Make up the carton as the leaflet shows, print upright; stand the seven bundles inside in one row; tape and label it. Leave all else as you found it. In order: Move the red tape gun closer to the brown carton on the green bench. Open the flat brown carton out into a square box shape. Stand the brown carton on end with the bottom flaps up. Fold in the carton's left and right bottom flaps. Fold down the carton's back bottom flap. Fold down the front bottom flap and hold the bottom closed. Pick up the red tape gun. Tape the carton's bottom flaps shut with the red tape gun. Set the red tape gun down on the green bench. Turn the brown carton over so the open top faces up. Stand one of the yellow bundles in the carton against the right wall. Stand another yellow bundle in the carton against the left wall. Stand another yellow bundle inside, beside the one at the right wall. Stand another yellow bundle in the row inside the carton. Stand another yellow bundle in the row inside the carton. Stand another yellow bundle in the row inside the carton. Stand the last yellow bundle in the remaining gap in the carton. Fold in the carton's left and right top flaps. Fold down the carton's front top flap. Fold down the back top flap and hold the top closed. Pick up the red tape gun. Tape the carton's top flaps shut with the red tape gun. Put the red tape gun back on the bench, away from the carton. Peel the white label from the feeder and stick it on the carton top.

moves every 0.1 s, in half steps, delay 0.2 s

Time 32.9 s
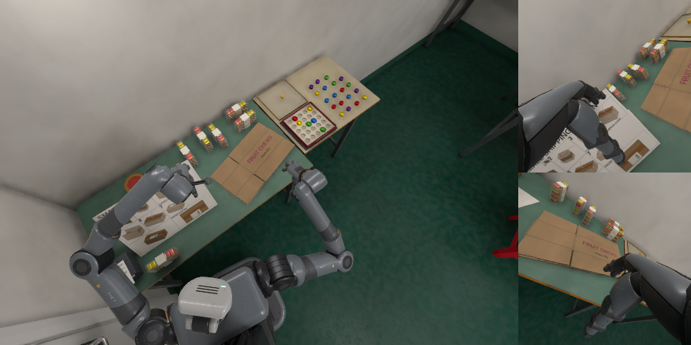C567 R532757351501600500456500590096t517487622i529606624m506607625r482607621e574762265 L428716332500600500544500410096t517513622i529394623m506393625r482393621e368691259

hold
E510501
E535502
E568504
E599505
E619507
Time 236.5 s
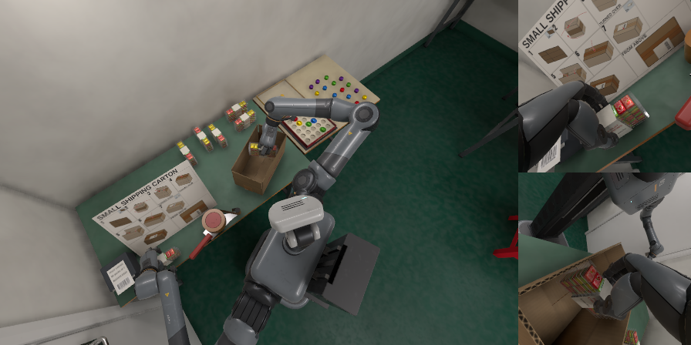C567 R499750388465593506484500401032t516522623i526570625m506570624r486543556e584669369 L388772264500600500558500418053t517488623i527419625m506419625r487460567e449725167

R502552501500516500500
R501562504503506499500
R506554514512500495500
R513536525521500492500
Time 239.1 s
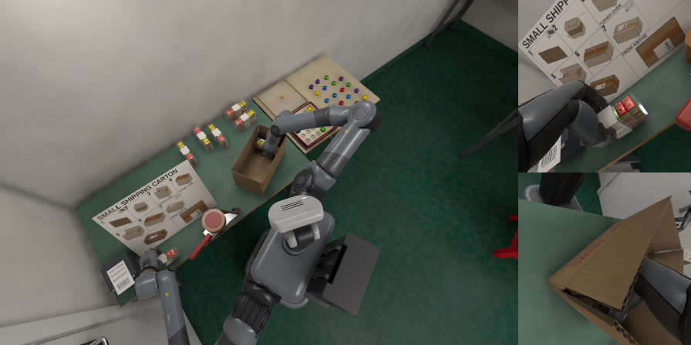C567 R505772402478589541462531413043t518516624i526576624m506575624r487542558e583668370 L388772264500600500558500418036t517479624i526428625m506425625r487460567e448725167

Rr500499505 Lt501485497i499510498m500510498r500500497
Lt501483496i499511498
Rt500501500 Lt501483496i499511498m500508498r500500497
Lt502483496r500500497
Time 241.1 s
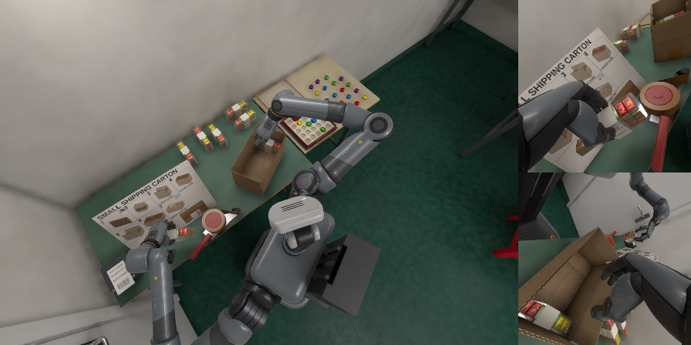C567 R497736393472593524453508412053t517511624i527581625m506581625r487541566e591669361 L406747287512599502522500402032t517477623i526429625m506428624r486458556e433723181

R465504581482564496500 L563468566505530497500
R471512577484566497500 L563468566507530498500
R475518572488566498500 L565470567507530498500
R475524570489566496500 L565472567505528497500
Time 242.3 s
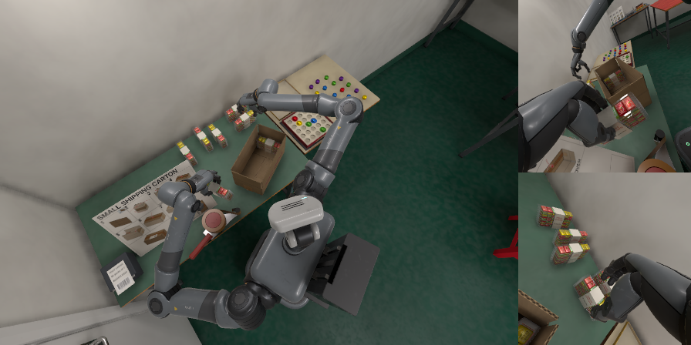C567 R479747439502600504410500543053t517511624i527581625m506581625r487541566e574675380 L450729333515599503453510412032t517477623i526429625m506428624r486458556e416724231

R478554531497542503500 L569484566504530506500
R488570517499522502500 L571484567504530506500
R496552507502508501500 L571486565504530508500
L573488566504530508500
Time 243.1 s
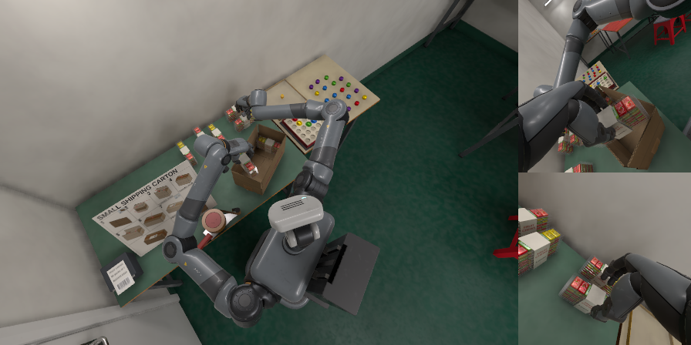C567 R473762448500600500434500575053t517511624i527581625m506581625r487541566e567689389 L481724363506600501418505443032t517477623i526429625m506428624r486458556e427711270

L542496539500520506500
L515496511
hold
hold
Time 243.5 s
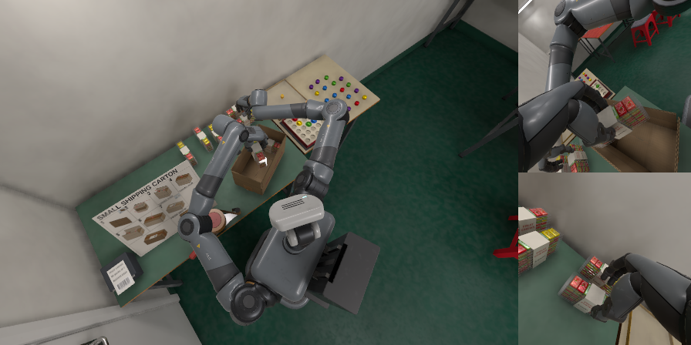C567 R474762448500600500434500575053t517511624i527581625m506581625r487541566e567689389 L492724374500600499408499460032t517477623i526429625m506428624r486458556e441701286

hold
hold
hold
R503498499 L503498499
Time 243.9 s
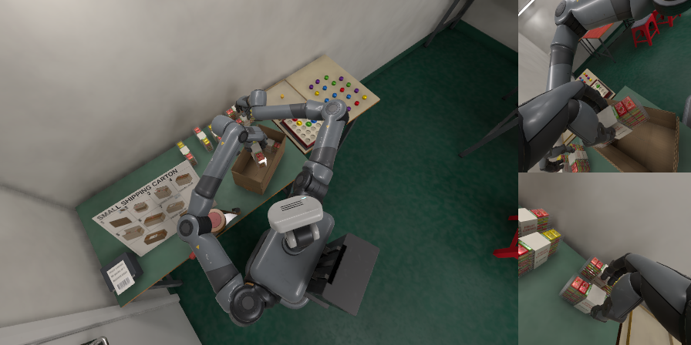C567 R473762448500600500434500575053t517511624i527581625m506581625r487541566e567689389 L492723373500600500409500459032t517477623i526429625m506428624r486458556e441701286

hold
hold
R500500500
hold
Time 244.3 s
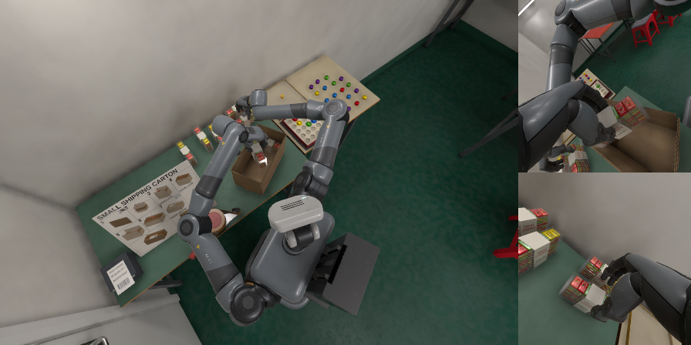C567 R473762448500600500434500575053t517511624i527581625m506581625r487541566e567689389 L492723373500600500409500459032t517477623i526429625m506428624r486458556e441701286

R499510502 L501508504500504500500e502496501
R501530504 L505528512500510500500e510492509
R502544507 L506550514500510500500e508494509
R503546505 L503568509e496500499
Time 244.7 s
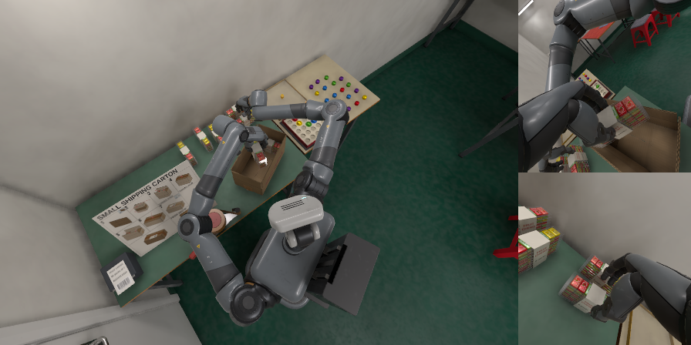C567 R473763448500600500434500575053t517511624i527581625m506581625r487541566e567689389 L492725374500600500408500461032t517477623i526429625m506428624r486458556e441701286

R502530501 L499578502e492520493
R499512497 L499582497e494534494
L497564495501488498500e485530487
R501498498 L496534492500466500500t503483496m500508497r500499500
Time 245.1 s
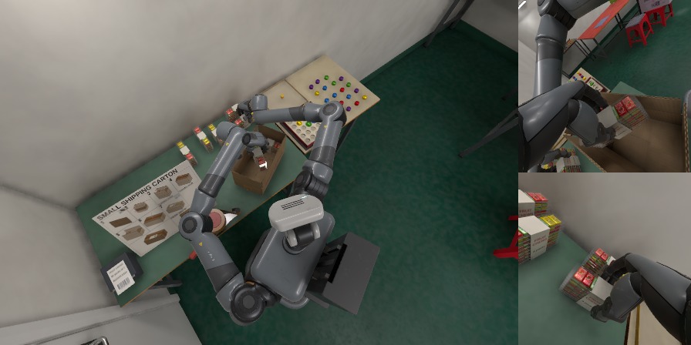C567 R474772449500600500434500575053t517511624i527581625m506581625r487541566e566693390 L493741376500600499407500464032t517477623i526429625m506428624r486458556e442702286

L495512490502452501500
L497502489502446501500
L495498488500442500500
L497498491500442500500
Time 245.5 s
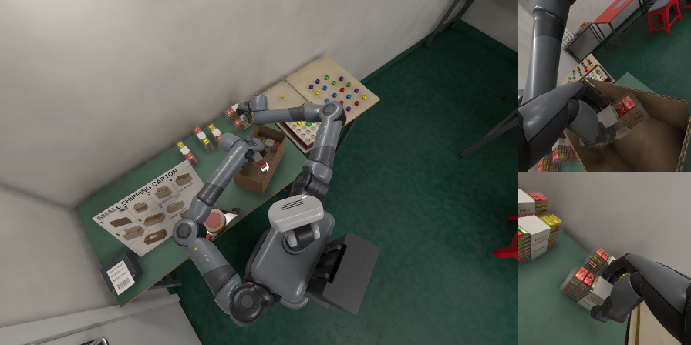C567 R474772449500600500434500575053t517511624i527581625m506581625r487541566e565694390 L492748374500600500419500441032t517477623i526429625m506429624r486457556e436706281

L497508491501450498500
L498526493501462498500
L497546495500476500500e496510494
L499560497e501522498
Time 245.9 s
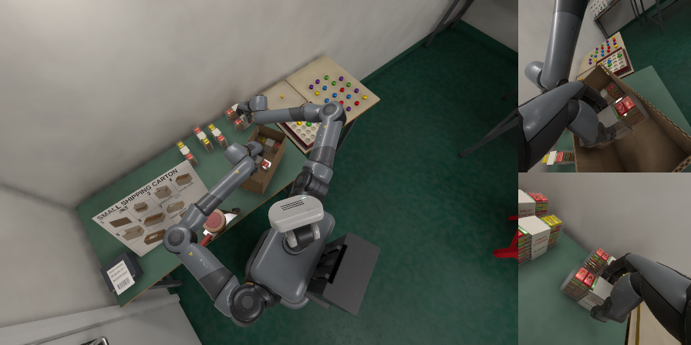C567 R474772449500600500434500575053t517511624i527581625m506581625r487541566e565694390 L491749373500600500445500416032t518478623i526429625m506429624r486457556e430703275

R500500500 L496562492495498503500e502518501
L492548480486500506500
L486530472478500510500
L484516465475500513500
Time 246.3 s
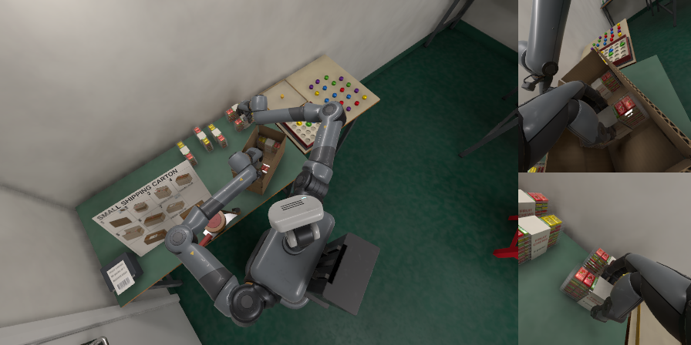C567 R474772449500600500434500575053t517511624i527581625m506581625r487541566e565694390 L490762371499600497454497411032t518478623i526429625m506429624r486457556e430706275

L484512463472500514500
L486512466475500513500
L489514475482500509500
L494518487
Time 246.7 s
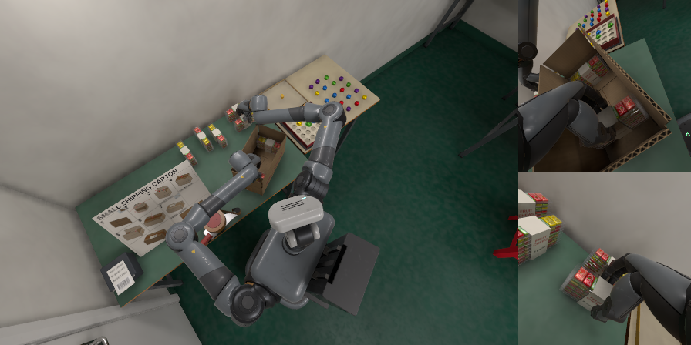C567 R474772449500600500434500575053t517511624i527581625m506581625r487541566e565694390 L487767363490597479456476414032t518478623i526429625m506429624r486457556e431703276

L497514495
hold
hold
hold
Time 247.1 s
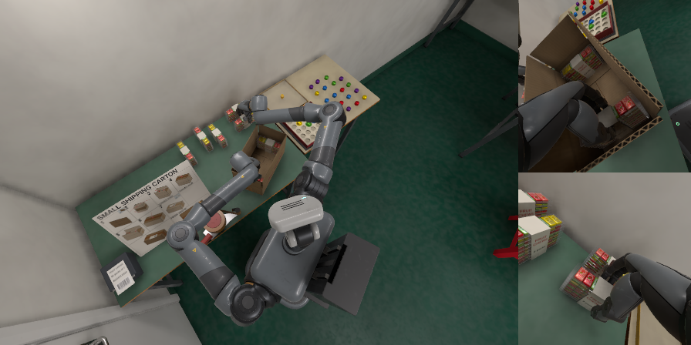C567 R474772449500600500434500575053t517511624i527581625m506581625r487541566e565694390 L485770360487596474456471415032t518478623i526429625m506429624r486457556e432703277

hold
R498500499 Lt501483496
hold
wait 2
R501498498t500506500i500495500m500494500 L501502498t500491499i500505499m500504499
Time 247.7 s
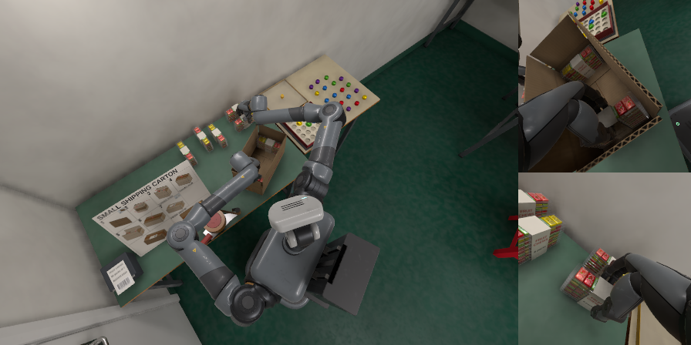C567 R473772449500600500434500575053t517511624i527581625m506581625r487541566e565694390 L485770360487596474457471415032t517478623i526429625m506429624r486457556e432703277

Lt501500500i500501500m500501500
Ri500495500 Lt500501500i500499500m500499500
Rt500504500i500495500m500494500 Lt500501500i500498500m500498500
Rt500504500i500495500m500494500 Lt500501500i500497500m500497500
R500500500t500504500i500495500m500499500 L500500500t500502500i500497500m500497500
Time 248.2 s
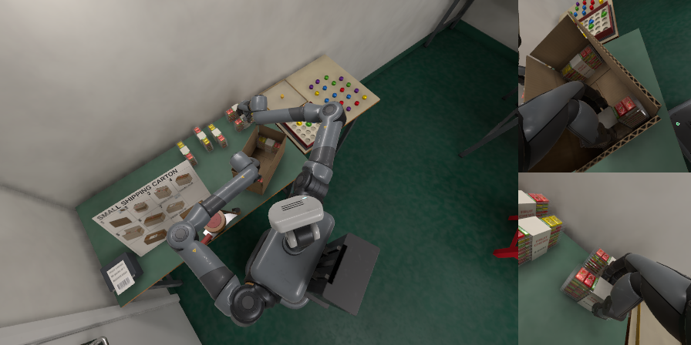C567 R473771449500600500434500575043t517517624i526576625m506576625r487541566e565694390 L485770360487596474457471415035t517480624i526428625m506428624r486457556e432703277

Rt500504500i500495500m500501499 Lt500503500i500496500m500497500
Rt500504500i500495500 Lt500503500
Rt500500499i500499500m500499500
Rt501506499i500496499m500495499
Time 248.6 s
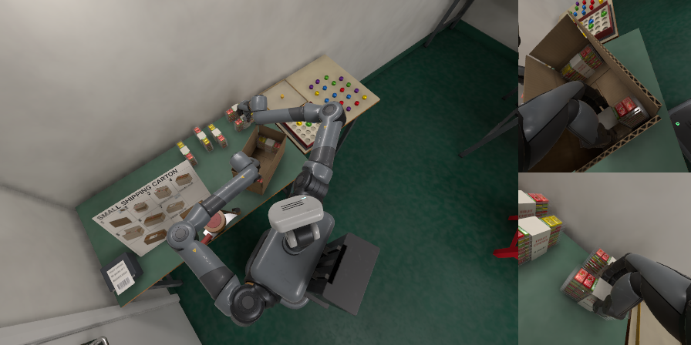C567 R473772449500600500434500575036t517520624i526572625m506574625r487541566e565694390 L485770360487596474457471415042t517483624i526424625m506425624r486457556e432703277

Rt501513497i499493498m500492498r500500497 Lt500499500
Rt502519496i499490498m500491497
Lt501499499
Rm500492498r500500497
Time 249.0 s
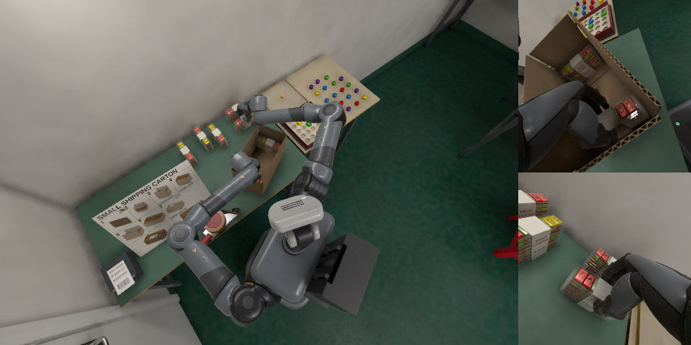C567 R473772449500600500434500575033t517522623i526571625m506571624r487541565e565694390 L485770360487596474457471415044t517484624i526423625m506424624r486457556e432703277

Ri499490498
Rr500500497 Lt500499500
Rr500500497
hold
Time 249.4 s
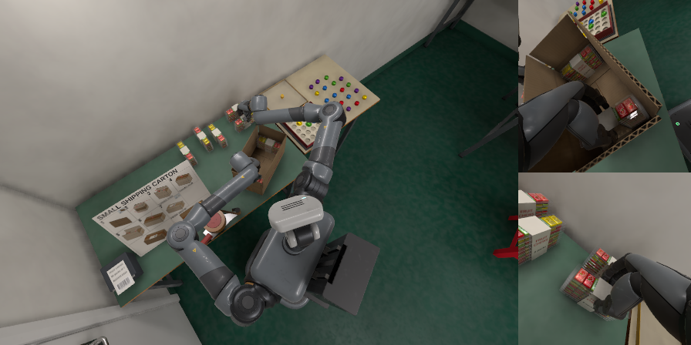C567 R473772449500600500434500575032t517522623i526571625m506571624r487541561e565694390 L485770360487596474456471415043t518484623i526423625m506424624r486457556e432703277

Rr500501497
L498500499
hold
Rt501517496r500501499
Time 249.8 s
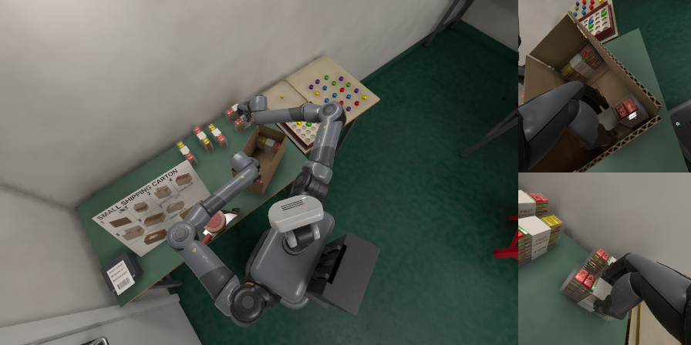C567 R473772449500600500434500575032t517522623i526571625m506571624r487541558e565694390 L485770360487596474456471415043t518483623i526423625m506424624r486457556e432703277

L501498498
hold
hold
R500464500 L503476505
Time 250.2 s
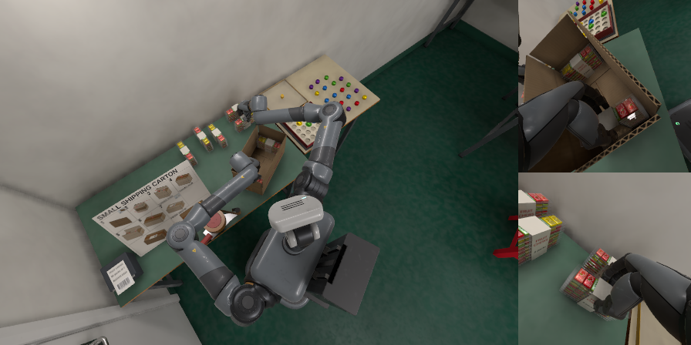C567 R473772449500600500434500575032t516522623i526571625m506571624r486542557e565694390 L485770360487596474456471415043t518483623i526423625m506424624r486457556e432703277

R500428500 L506452513
R500406500 L511434518503500497500
R501406496 L513426519508500494500t499500500i500499500m500499500r500502504
R503412490499494502500 L514420523514500494500r500503506e502468501
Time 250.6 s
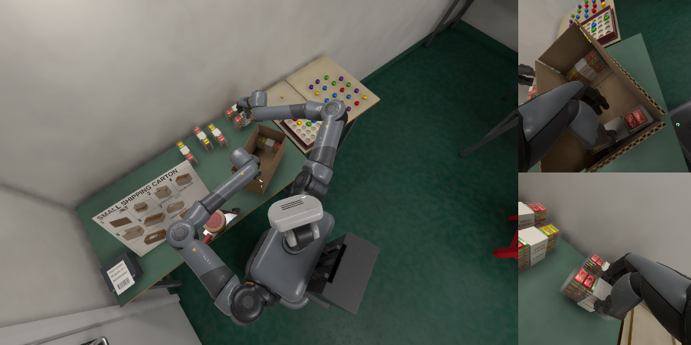C567 R473762449500600500434500575032t516522623i526571625m506571624r486543557e566691389 L486763362487596474457471415043t518483623i526423625m506424624r486457556e432701278

R508414482501488504500 L512412527517500493500r500503507
R520420464502480507500 L510408522520500492500r500501506
R530426447501470509500 L499412510520500490500r500500504
R532434435501464509500 L475432479513500494500i500501500r500500503
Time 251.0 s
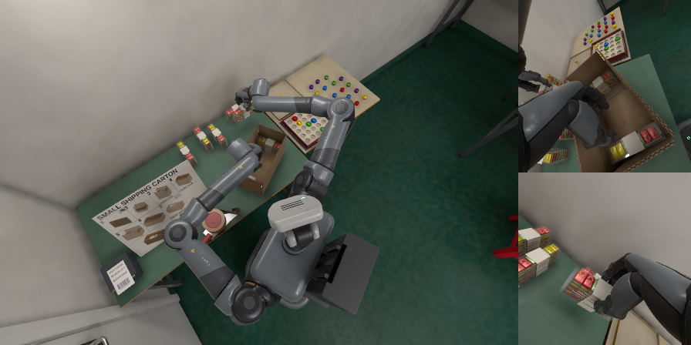C567 R474746447498600501431498572032t516522623i526571625m506571624r486543557e570682385 L488748367492598482455480413043t517483623i526422625m506423624r487460562e433695278

R530438432503460509500 L450452452505500497500
R532448428503458509500 L436472437r500500501
R531456424504454508500 L434482432e455496425
R532466420504452506500 L436484431
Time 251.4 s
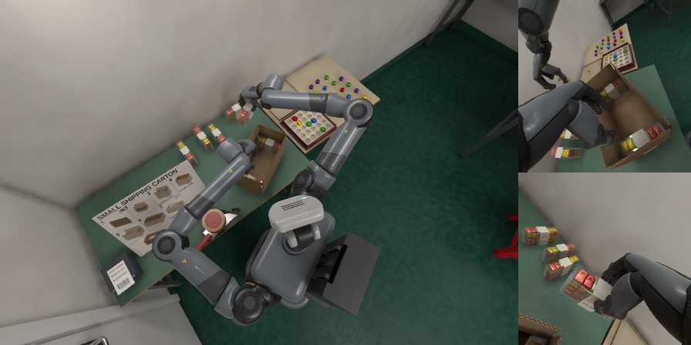C567 R481730432491600502413491548032t516522623i526571625m506571624r486543557e579669373 L482732363496600493455492411043t517483623i526423625m506423624r487460566e427693270

R531474416505450504500t503517496 L437486429
R531484411504448499500 L436486431
R529492411506446496500 L434486430
R527496410505448491500 L434486430
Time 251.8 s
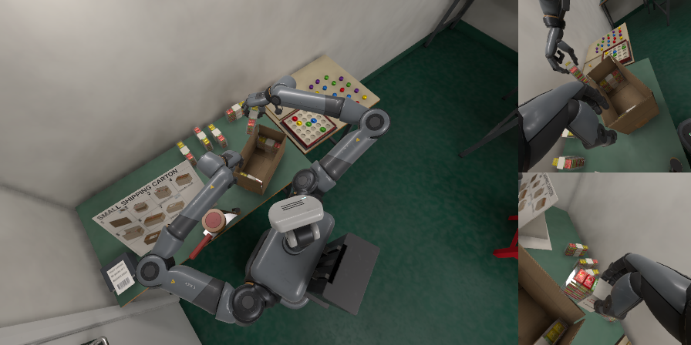C567 R488724415486599502402486514032t516522623i526571625m506571624r486543557e589667362 L468729348496600493455492411043t517483623i526423625m506423624r487460567e418693253

R527498410502450488500 L434486430
R527494410499452483500 L434484430e492498420
R525492418500458481500 L434484430e497494417
R517494449498474487500 L434484430
